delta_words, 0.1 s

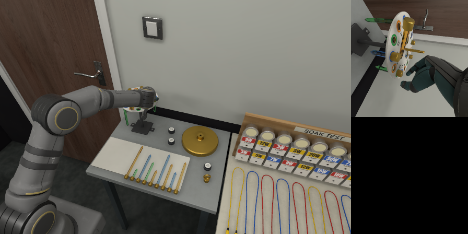R -87 619 779, 50 67 54, -69 -6 72, 8, tips 13 24 104, 13 55 105, 5 34 58. Base. Camera 847, 1 69 72, 100 -1 0

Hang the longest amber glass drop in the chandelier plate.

R right 14 up 8 near 18 tipaway 6 cw 9 tipleft 9 open 2t499499500i499500500m500500501 B500500500
